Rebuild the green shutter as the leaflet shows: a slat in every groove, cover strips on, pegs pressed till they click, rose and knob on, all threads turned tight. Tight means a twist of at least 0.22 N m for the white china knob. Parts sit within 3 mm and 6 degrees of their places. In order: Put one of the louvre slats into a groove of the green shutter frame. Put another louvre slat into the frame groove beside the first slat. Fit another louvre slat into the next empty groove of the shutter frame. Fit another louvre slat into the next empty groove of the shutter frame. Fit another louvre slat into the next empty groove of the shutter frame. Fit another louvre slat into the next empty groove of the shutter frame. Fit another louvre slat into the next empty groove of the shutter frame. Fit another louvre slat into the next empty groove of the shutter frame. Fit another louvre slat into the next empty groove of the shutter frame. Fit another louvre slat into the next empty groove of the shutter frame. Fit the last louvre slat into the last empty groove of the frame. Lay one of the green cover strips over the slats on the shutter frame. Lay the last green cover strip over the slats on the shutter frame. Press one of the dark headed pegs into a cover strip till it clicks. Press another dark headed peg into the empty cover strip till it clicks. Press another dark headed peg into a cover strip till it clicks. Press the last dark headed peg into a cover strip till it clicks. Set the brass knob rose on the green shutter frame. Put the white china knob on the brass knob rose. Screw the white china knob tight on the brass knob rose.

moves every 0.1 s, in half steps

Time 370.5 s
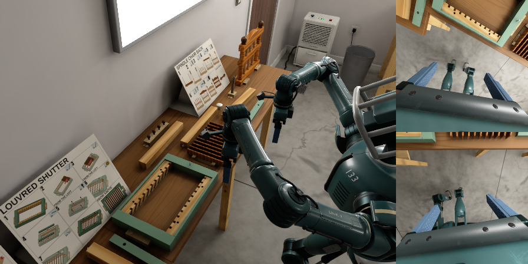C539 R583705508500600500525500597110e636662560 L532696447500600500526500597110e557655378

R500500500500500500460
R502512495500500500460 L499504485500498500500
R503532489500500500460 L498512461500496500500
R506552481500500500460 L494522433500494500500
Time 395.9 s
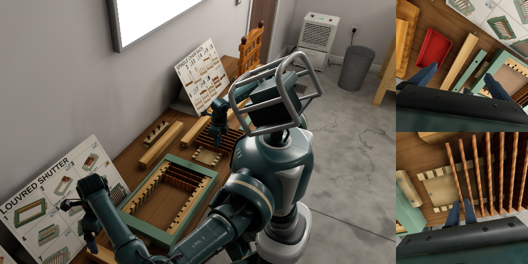C539 R530756544501600500546499589013e592680580 L434724402500600500521500598110e482681345

R500536500
R500532500
R500518500
R500506500
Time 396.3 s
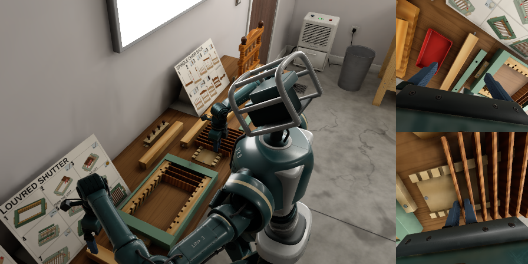C539 R530761544501600500546499589013e591682581 L434724402500600500521500598110e482681345

hold
R500500500500502500487
hold
hold
hold
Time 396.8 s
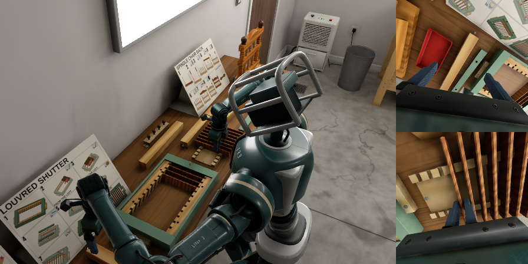C539 R530761544501600500547499588013e591682581 L434724402500600500521500598110e482681345

hold
hold
hold
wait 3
R500476500
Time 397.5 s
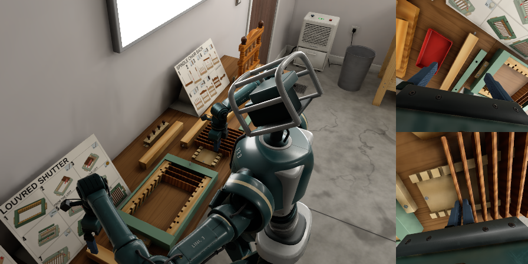C539 R530761544501600500547500588006e591682581 L434724402500600500521500598110e482681345

R500450500500500500500
R497428495498500501500
R490418485496500502500
R472430460491498505500e478468498
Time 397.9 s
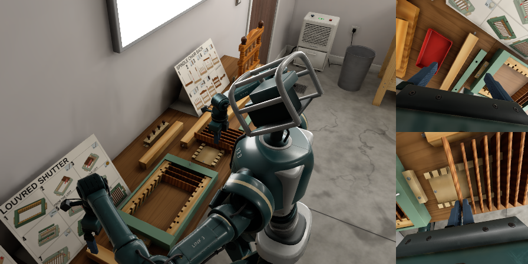C539 R529747543500600499547501588006e593679580 L434724402500600500521500598110e482681345

R455454435484498508500e453466497
R444480419479500511500
R440496412477500512500
R439502410477500512500
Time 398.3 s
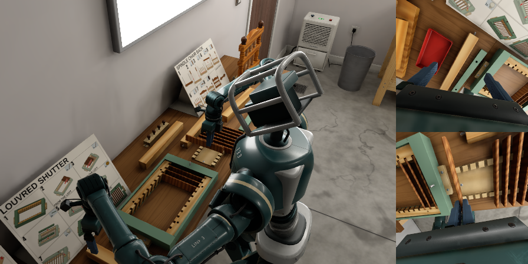C539 R518741526493599485546516587006e581674579 L434724402500600500521500598110e482681345

R438504411478500514500e431498493
R438504411476500515500e430498487
R438502411476500515500
R439502413478500514500
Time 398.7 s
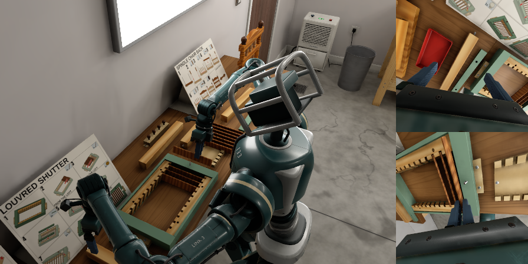C539 R505741507484594469543535583006e565674576 L434724402500600500521500598110e482681345

R441508413478500514500
R449526425482502514500
R461544443488504511500e446524479
R475548466496504509500
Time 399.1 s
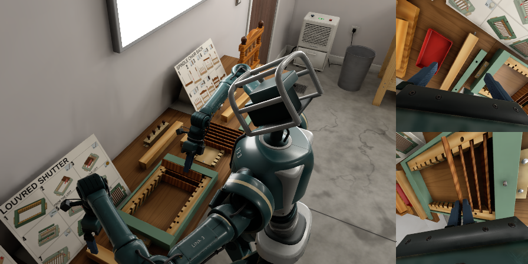C539 R495746491476587458541548577006e551678571 L434724402500600500521500598110e482681345

R486542482
R496524493
hold
R500502500501500502500
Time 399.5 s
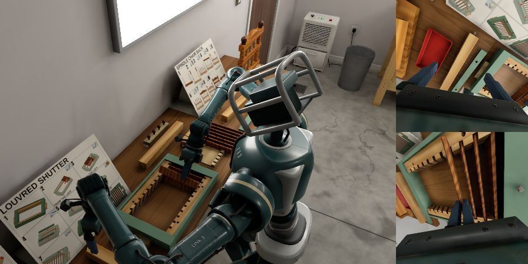C539 R493752488474587458540549577006e548681570 L434724402500600500521500598110e482681345

hold
hold
R498508496
R496516493
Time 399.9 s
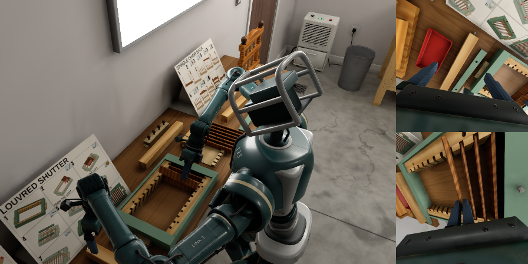C539 R493753488473587458540549577006e547681570 L434724402500600500521500598110e482681345

R495520491
R497520490497500499500
R496522488496498497500
R492526489497496495500
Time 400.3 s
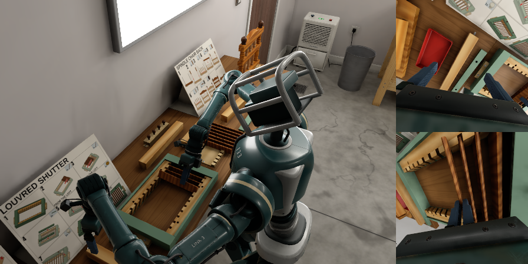C539 R492757486474586457540550577006e545684568 L434724402500600500521500598110e482681345

R488530486
R488530486499498498500
R494520492
R499506498
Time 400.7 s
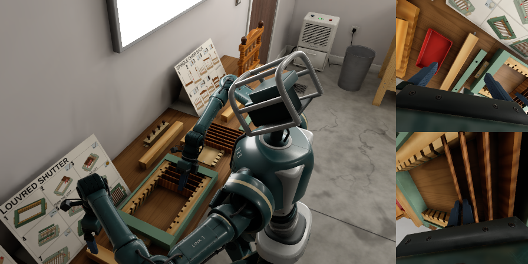C539 R490762483477587456540550577006e541688566 L434724402500600500521500598110e482681345

R500504500
hold
R500504500502500499510
R500504500502500499507
hold
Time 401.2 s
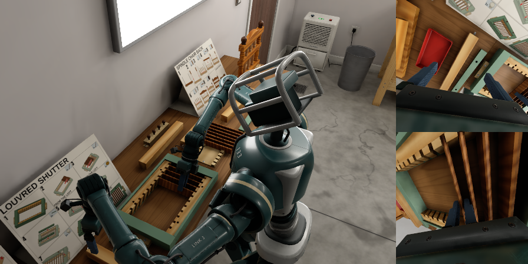C539 R490763483477587456540550577013e541688566 L434724402500600500521500598110e482681345

hold
R501496502
R505476509
R509454518
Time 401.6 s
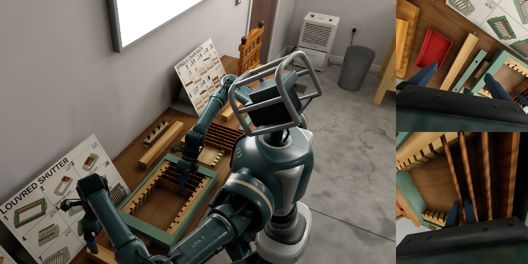C539 R490762483477587456540550577013e542687566 L434724402500600500521500598110e482681345

R518436529
R527432542504500498500e552454527
R540452563511500494500e562458528
R553480580518500491500e568472527
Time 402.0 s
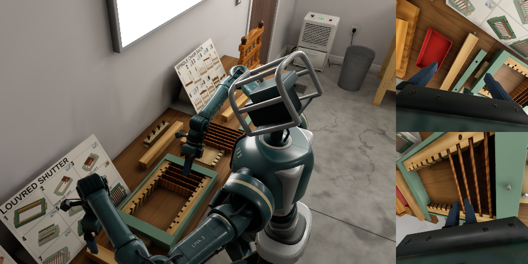C539 R496748493478589459541546579013e553678572 L434724402500600501521499598110e482681345

R560498588519500488500e572484526
R561502590519500488500e575488522
R561502590520500487500
R561502590520500487500
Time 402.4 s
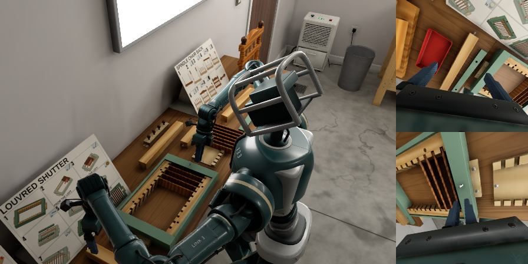C539 R509748513486595472544531584013e569676578 L434724402500600500521500598110e482681345

R562502592520500487500
R562502592521500489500
R562502592521500489500e576504503
R561502590520500487500
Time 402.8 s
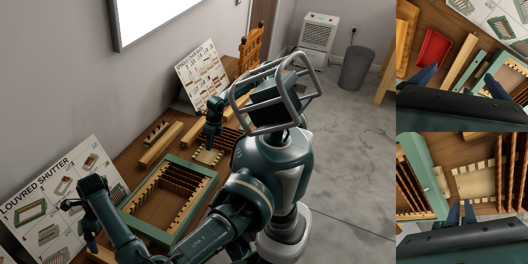C539 R522748533493599487546515588013e587677580 L434724402500600501521499598110e482681345

R559508587520500487500
R551516577520500490500
R534526552512500494500
R517534527506500495500
